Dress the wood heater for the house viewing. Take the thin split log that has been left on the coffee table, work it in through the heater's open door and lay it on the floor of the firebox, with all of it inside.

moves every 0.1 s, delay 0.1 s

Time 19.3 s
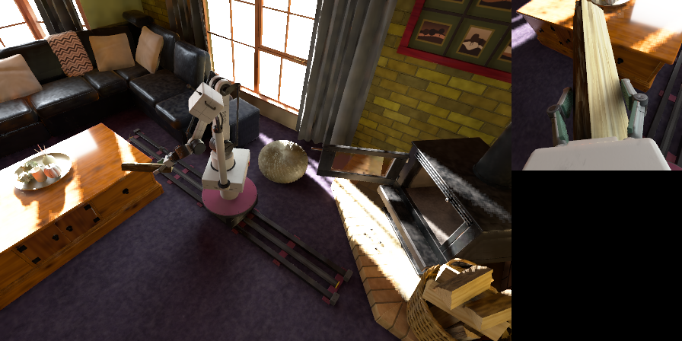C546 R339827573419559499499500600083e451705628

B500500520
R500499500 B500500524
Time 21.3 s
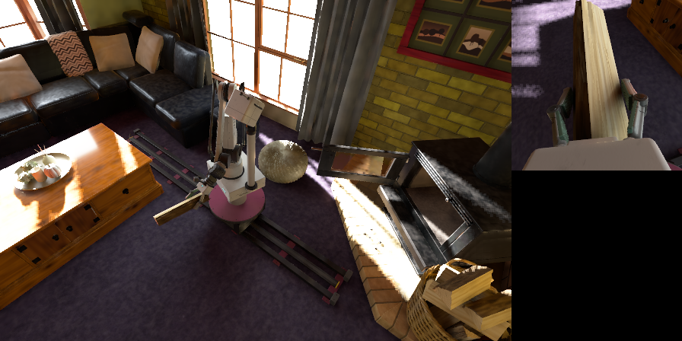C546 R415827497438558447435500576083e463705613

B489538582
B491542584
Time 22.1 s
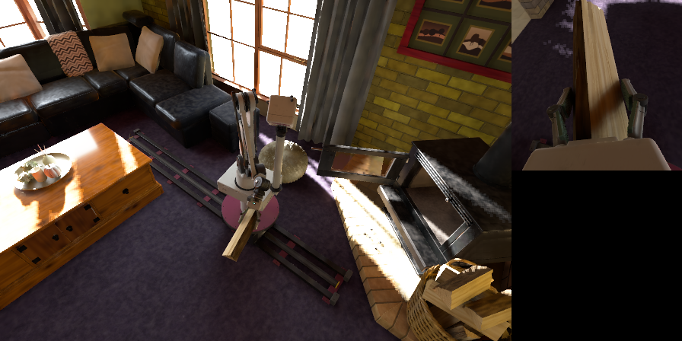C546 R503827461470558424407499536083e491705587

B513558592
B517558592
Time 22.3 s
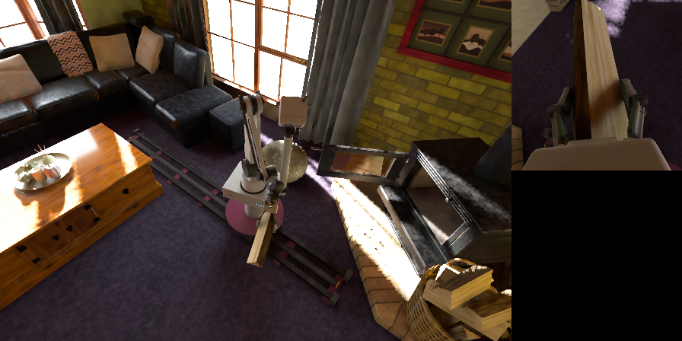C546 R535827453483558421402499520083e504705574

B521557593
R499499500500500500500 B525556593
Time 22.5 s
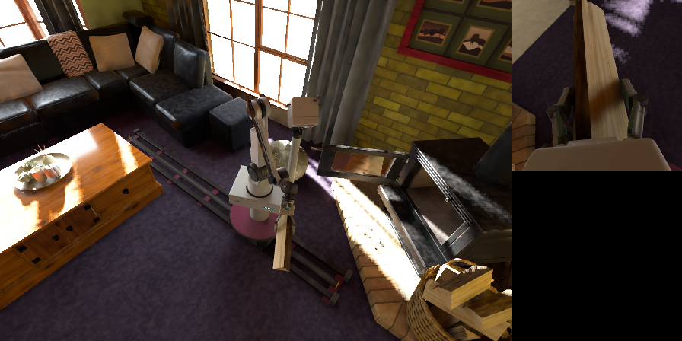C546 R554827451491558419401499510083e509705570

B529555593
B533552592
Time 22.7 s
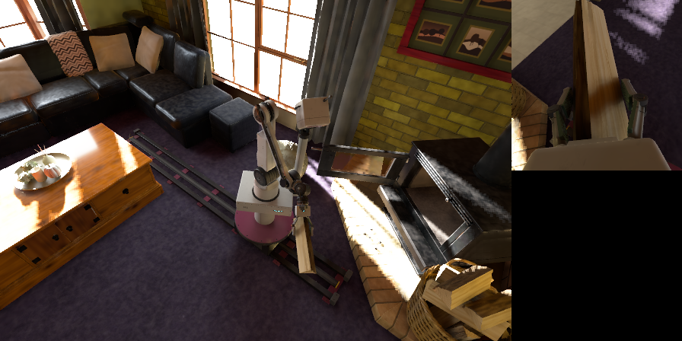C546 R580827449502559419400499497083e519705561

B535549592
B537546592
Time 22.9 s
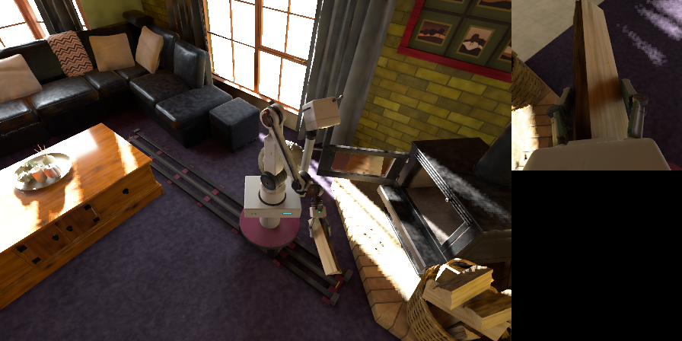C546 R604827448513559420401499484083e529705552

B540542591
B541538590
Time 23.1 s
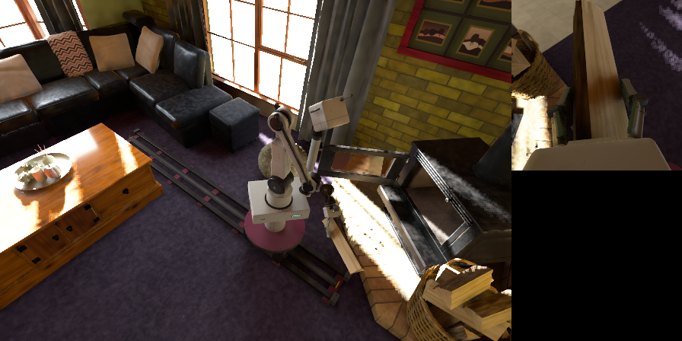C546 R627827450523559423404499471083e539705544

B541534589
B542529588
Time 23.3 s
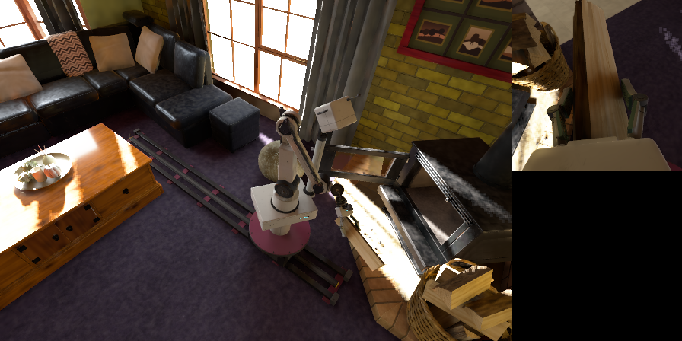C546 R647827454533559426409499459083e548705536

B542525586
B540522584
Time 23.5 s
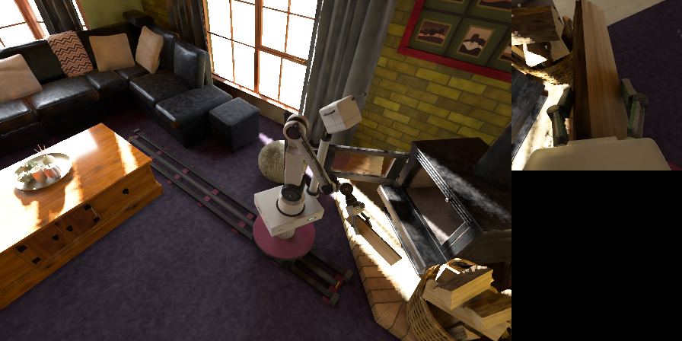C546 R665827459542559431415499447083e557705528

B539518582
B537514581
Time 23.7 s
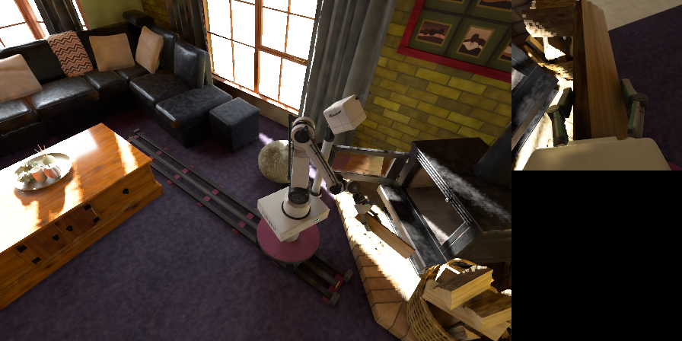C546 R680827466550559436422499438083e565705521

B535511579
B533509577
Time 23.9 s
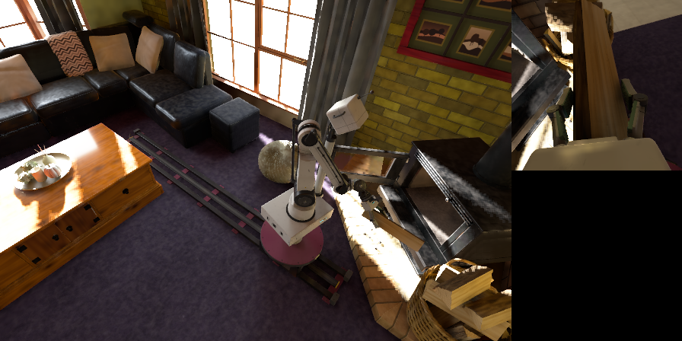C546 R692827474557559443430499429083e572705515

R500499500500500499500 B531506574
B528504571
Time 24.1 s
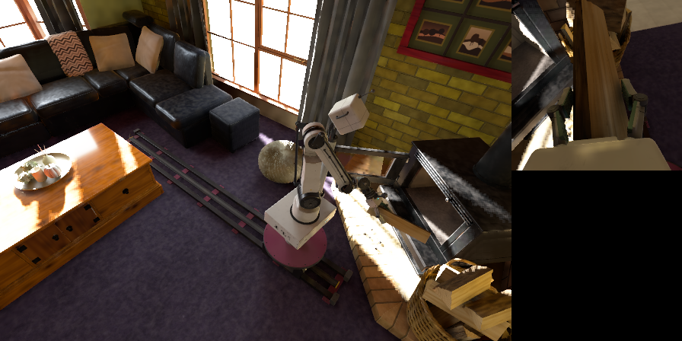C546 R702827482563559449438499422083e578705510

B525502569
B522501566
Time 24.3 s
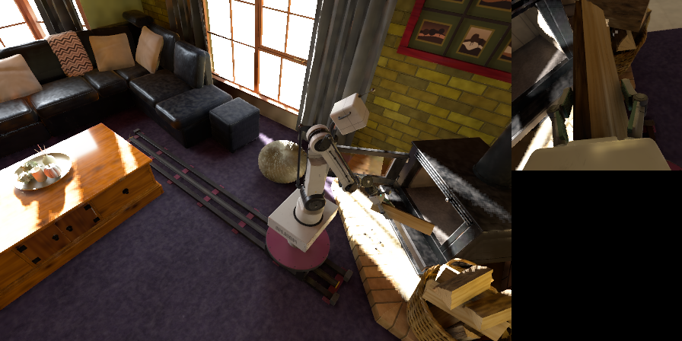C546 R709827491568559456446499416083e584705506

R499498499 B519500563
B516499560
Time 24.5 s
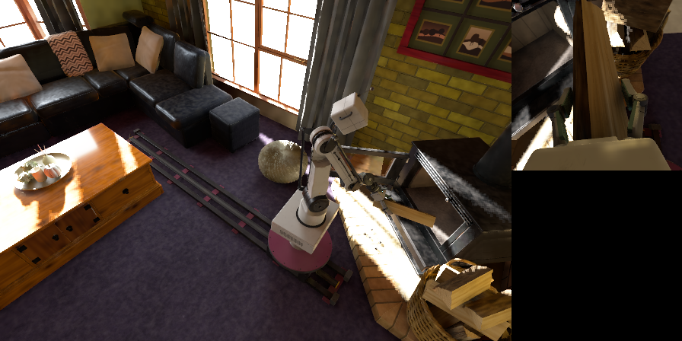C546 R714827500571559463454499411083e588705503

B514498557
B512498554
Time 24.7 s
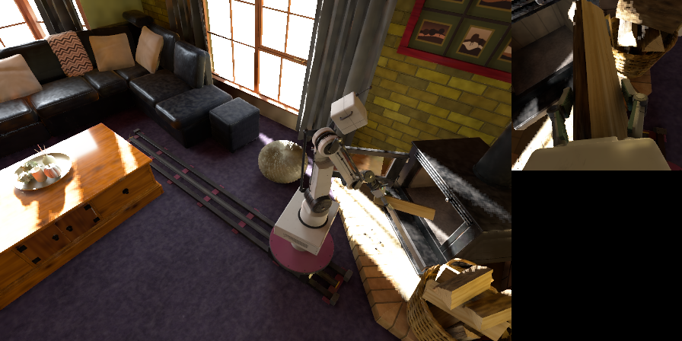C546 R717827508574559469462499407083e591705500

B511498551
B509498547
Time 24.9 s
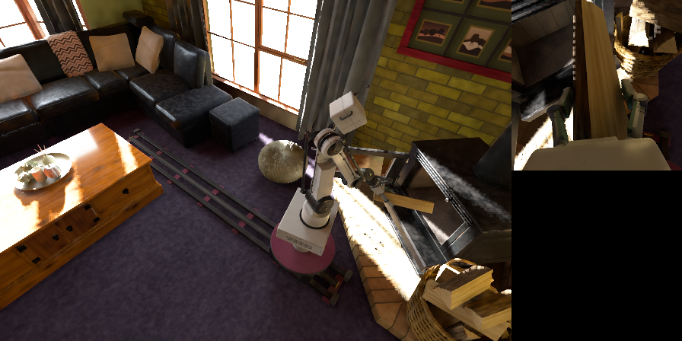C546 R718827516576559475469499405083e594705499

B507498543
B505499540
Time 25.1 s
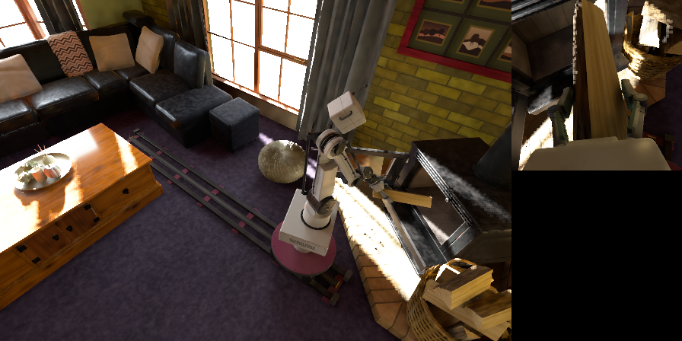C546 R719827523578559480476499403083e596705497

B504499536
B503498533
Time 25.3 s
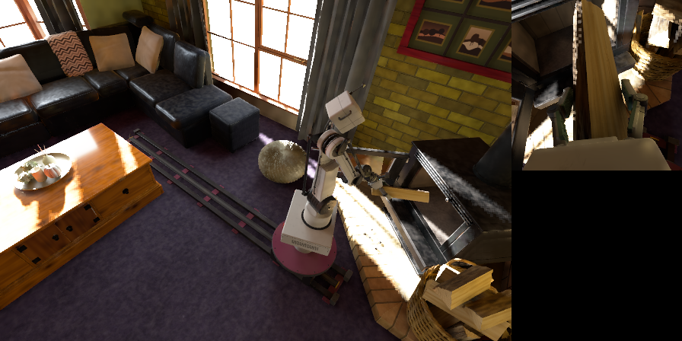C546 R718827531579559485482499402083e598705496

B502499529
B502500525
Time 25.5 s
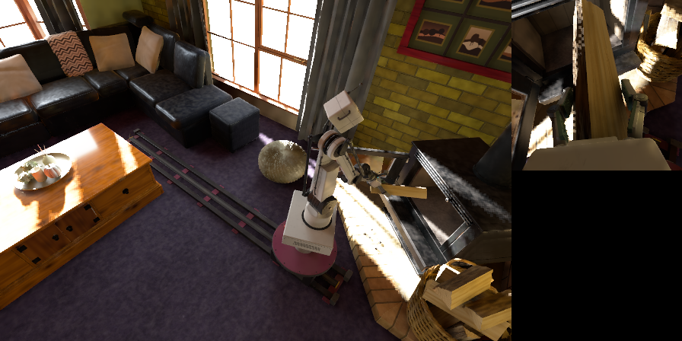C546 R717827535580559489487499401083e598705496

B502499520
R500499499501500498500 B501499516
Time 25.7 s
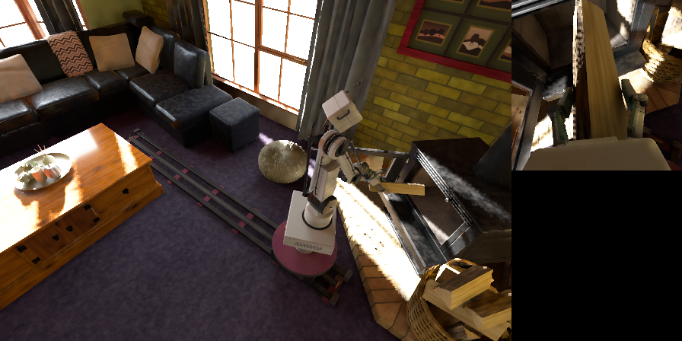C546 R717827538580559491489499401083e599705496

B501500513
B500500509
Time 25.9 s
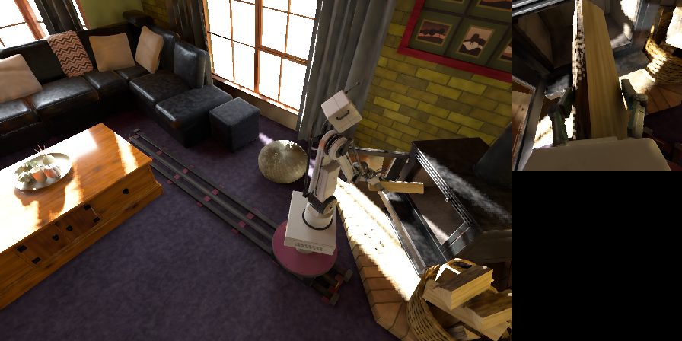C546 R716827540580559493491500400083e599705495

B500500505
hold
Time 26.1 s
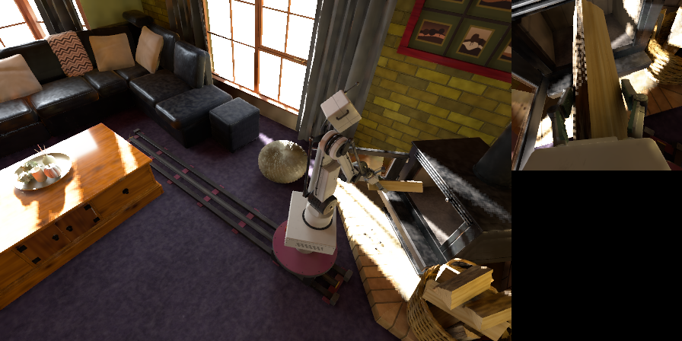C546 R716827542581559494492500400083e599705495

hold
R499498500500500498500
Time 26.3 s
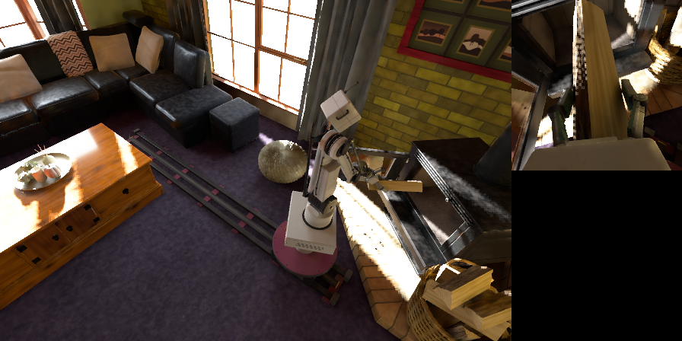C546 R716827542581559494493500400083e599705496

hold
hold
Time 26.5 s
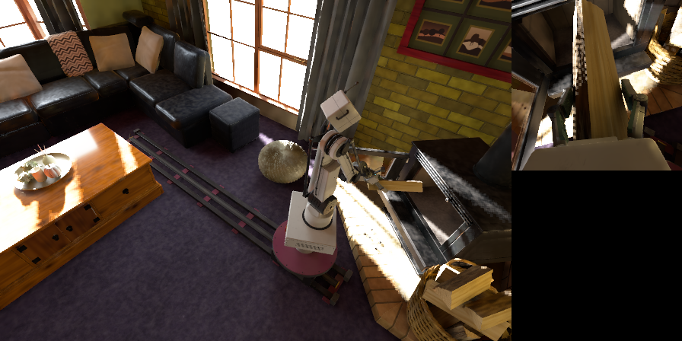C546 R716827542581559494493500400083e599705496

hold
R505505501500501499500
R512512502500503499500
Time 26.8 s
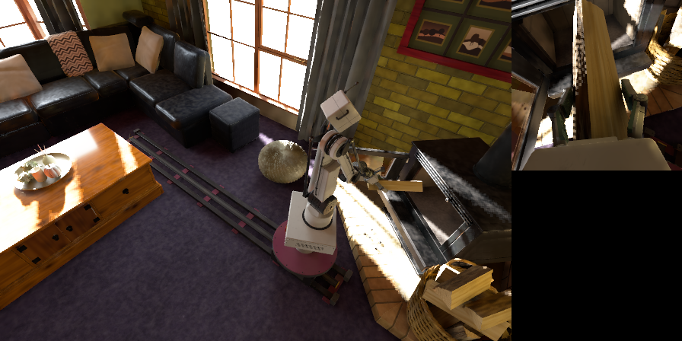C546 R716827542581558494493500400083e600705496

R522522503500505499500
R529529504500507499500
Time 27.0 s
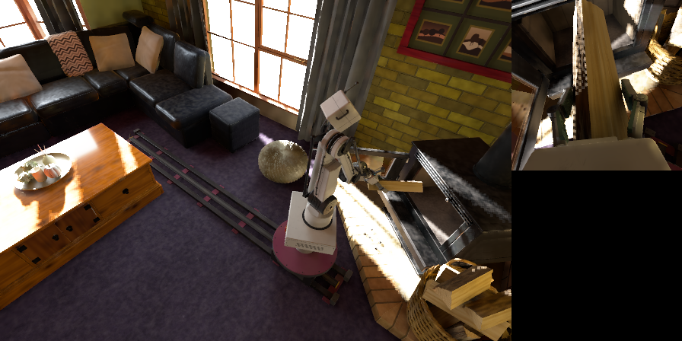C546 R717828542581558493492500400083e603705498

R535535505500508500500
R539537505500508500500
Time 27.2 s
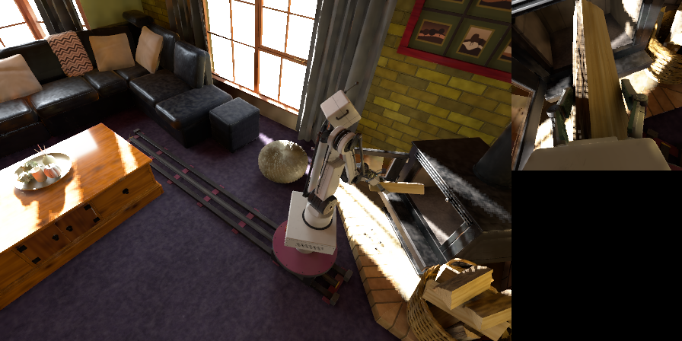C546 R723835543581558489487500401083e621706511

R542537504500508500500
R543535504500508499500
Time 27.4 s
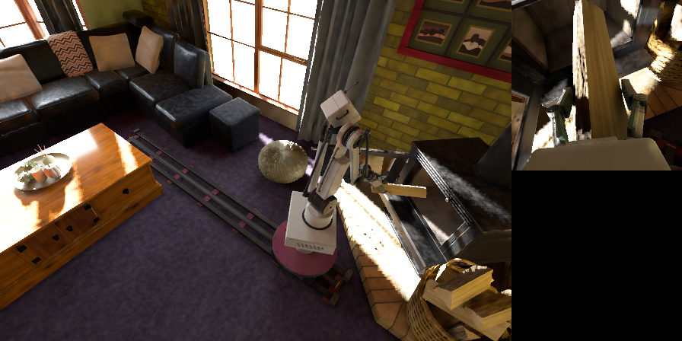C546 R728840544580558486483500401083e627707516

R545534503500508499500
R545533503500507499500
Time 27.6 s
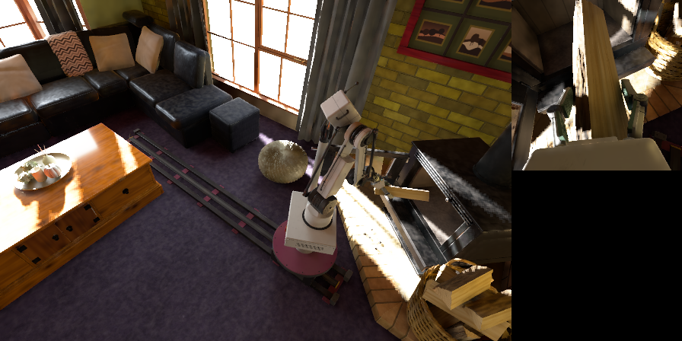C546 R736846544579559483478500402083e639711523

R546532502500507500500
R547530501500507500500
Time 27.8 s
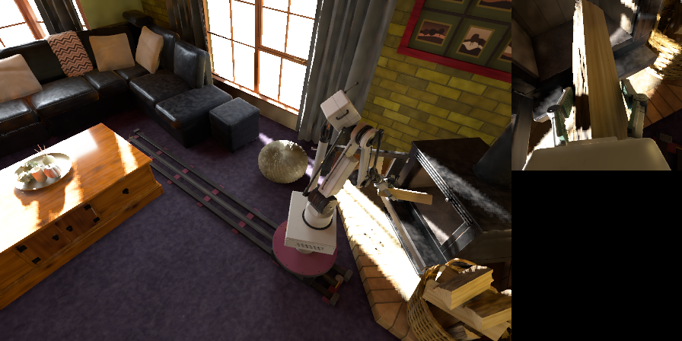C546 R743852545578559479474501403083e649716529

R548528501500507499500
R549527501499506499500
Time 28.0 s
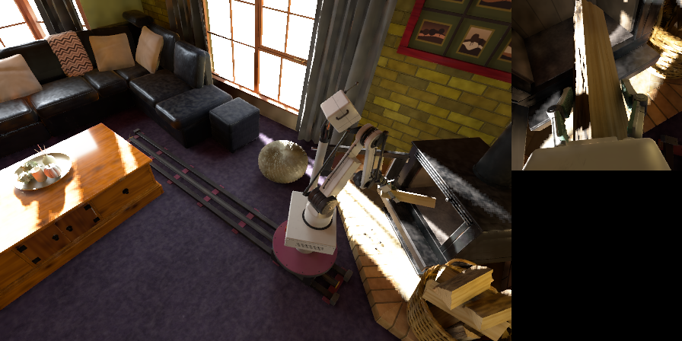C546 R751858545577559476470500405083e658722532

R550526501499505499500
R550525500500505499500
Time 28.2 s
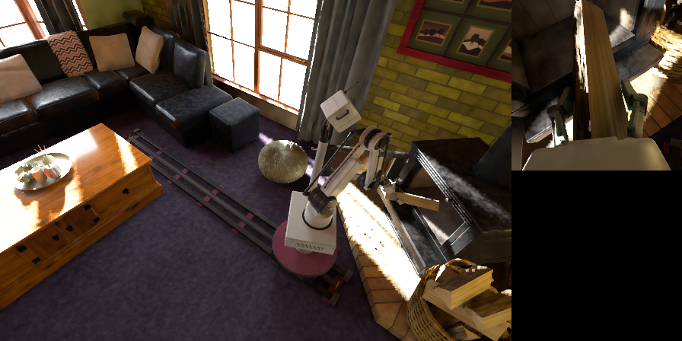C546 R760863545576559473466500406083e665727535

R551524499500505499500
R551523499500505499500
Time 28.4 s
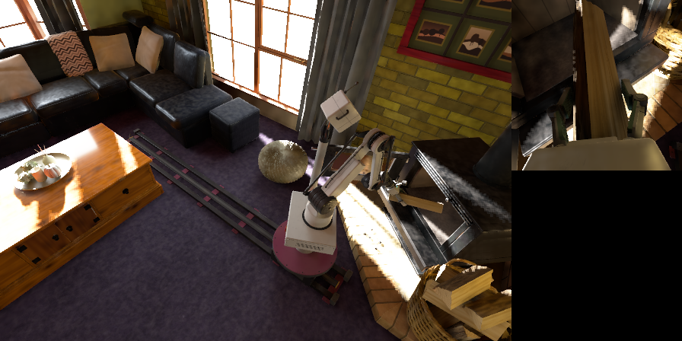C546 R769867545575559470463500407083e672732536

R552522499500505499500
R552521498500505499500
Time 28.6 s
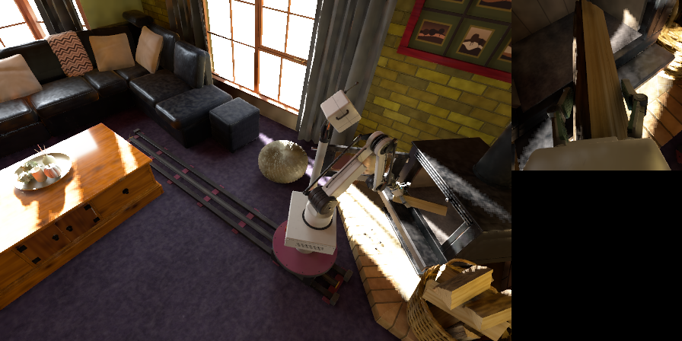C546 R777871545574560468460500408083e678737537

R553520498500504499500
R553518498500504498500
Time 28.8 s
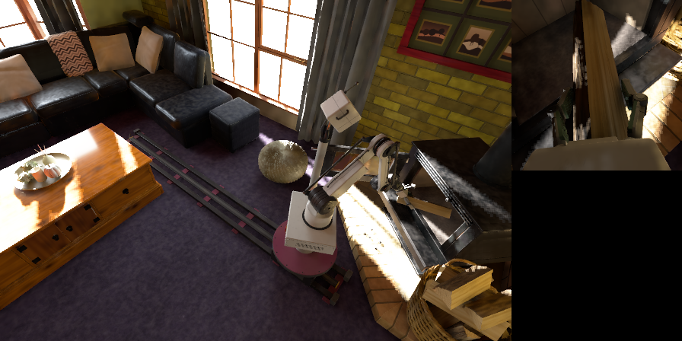C546 R786875545572560466457500410083e683743538

R553517498500503498500
R553517498499503498500
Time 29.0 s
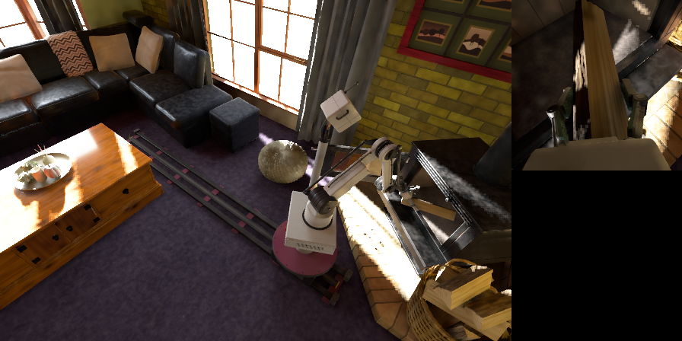C546 R796879544571560464455500411083e688748538

R554516497499503499500
R555515497500503499500
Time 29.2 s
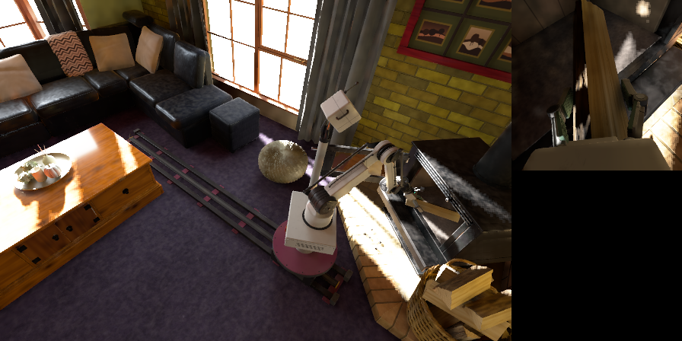C546 R805882544571560463453500412083e693754538

R555513496500503499500
R555513496500503498500
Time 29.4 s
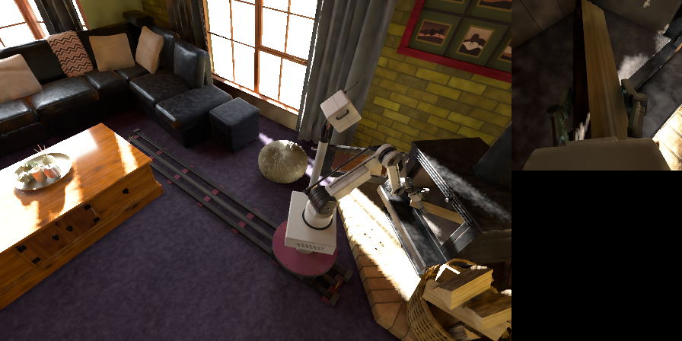C546 R816886543570560461451500413083e699763537

R555512496500503498500
R555512496
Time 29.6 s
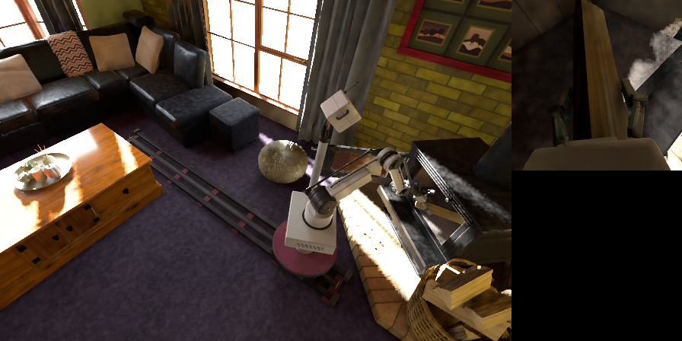C546 R824888542569561460450500414083e701767537

R553510496500502499500
R550510496
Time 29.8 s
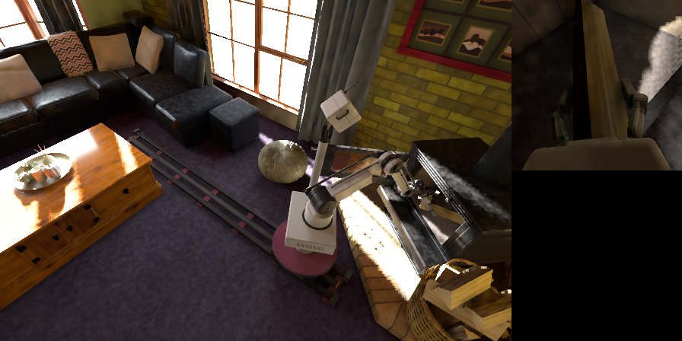C546 R833890541568560459448500415083e704774536

R539510498500501499500
R527511498500501500500
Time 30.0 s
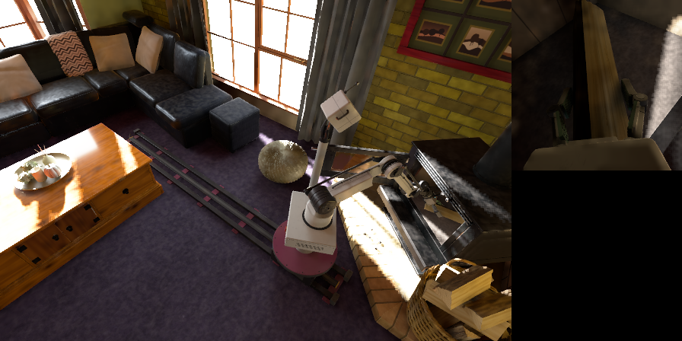C546 R842892541567561458447500415083e708781535

R514513500501500501500
R506514501501500502500
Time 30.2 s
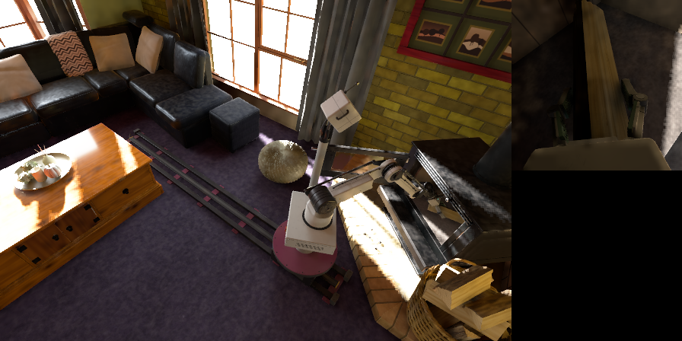C546 R848895540567561458446500416083e710787535

R501514501502500501500
R499512501501500501500
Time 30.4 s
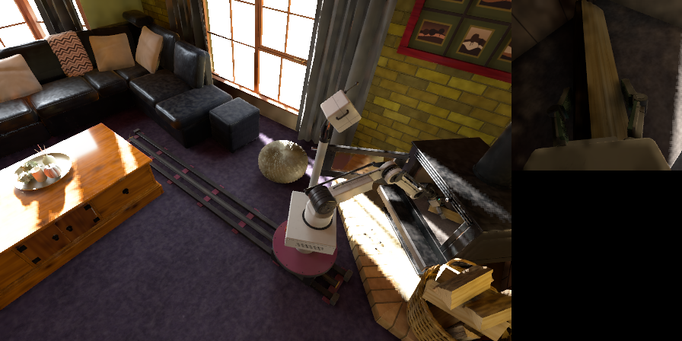C546 R849897540566563459447500415083e711790535

R499507500
hold
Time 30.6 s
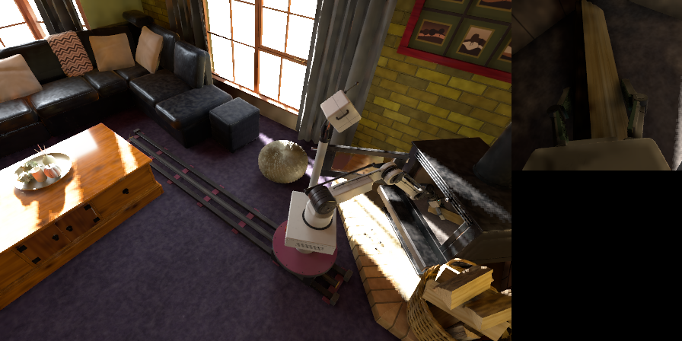C546 R849900540565564459446501416083e711792534

hold
R500504500500500501510
R500504500500500501507
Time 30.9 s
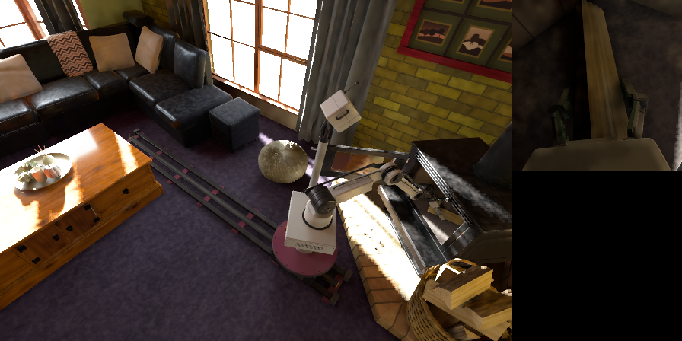C546 R849900540565564459447500415083e711792534

hold
hold
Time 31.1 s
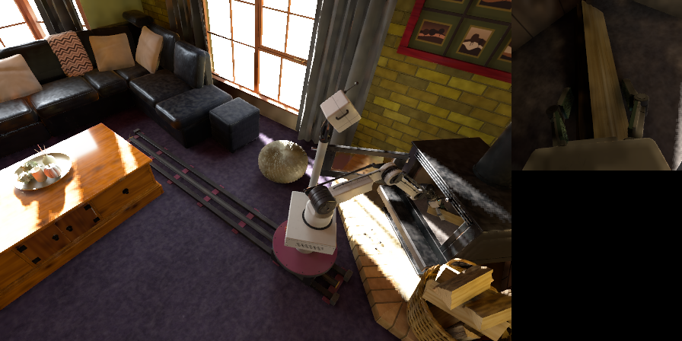C546 R849900540564565459446500416089e711792534

hold
hold
R498496501499500498515
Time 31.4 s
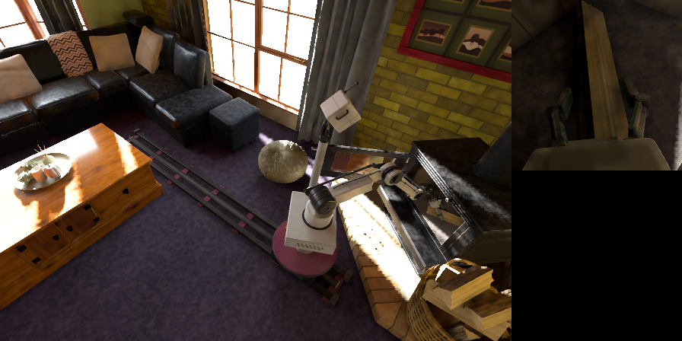C546 R849900540564564459446500416089e711792534

R497488502498500496500
R495478503496500493500
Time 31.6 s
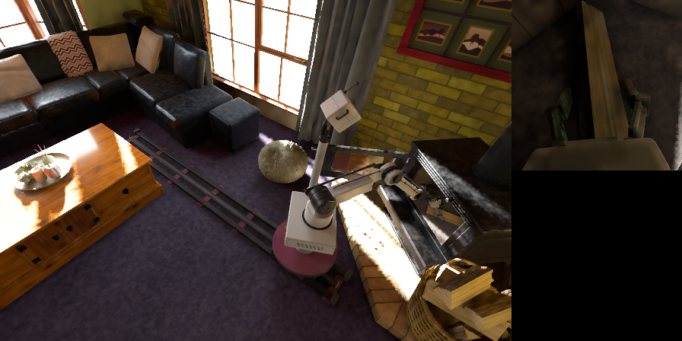C546 R849900540565564459446500416092e711792534

R493471504495500492500
R488472504494499492500
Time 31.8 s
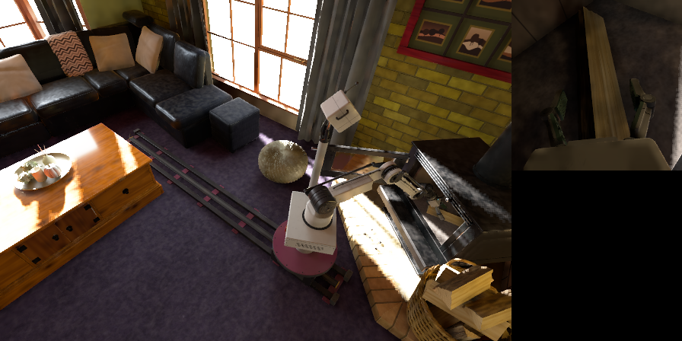C546 R848897541567561458446500416106e710790535

R480474502495499493500
R467482501497498495500
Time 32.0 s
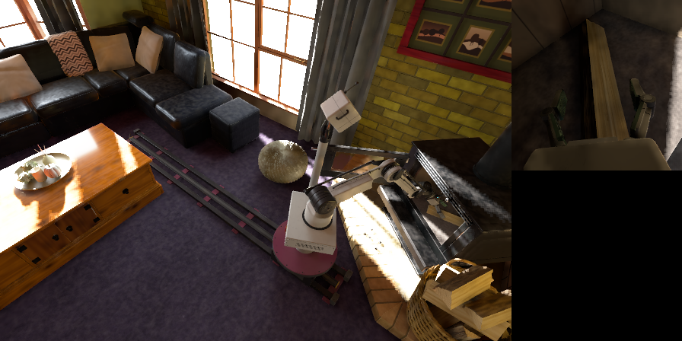C546 R847892541570556456447500415106e709786536

R455487501499497498500
R446491500500497500500
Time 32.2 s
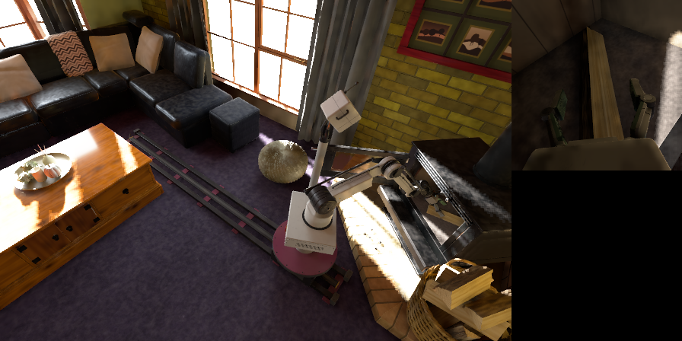C546 R842888541572553455448500415106e707780537

R443492499501497502500
R442492498501497502500
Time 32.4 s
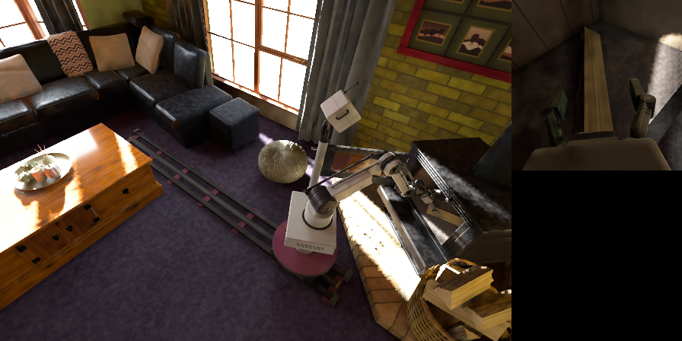C546 R833886542574552457450500414106e704773537

R442491499501496502500
R442491499501496502500
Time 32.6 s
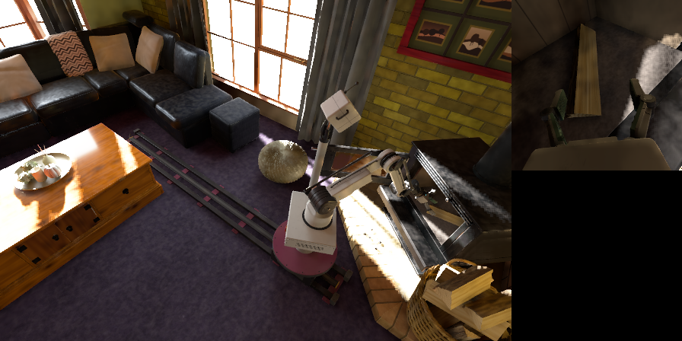C546 R824885541574553459451500413106e700766537

R442490499501496502500
R442489499501497502500
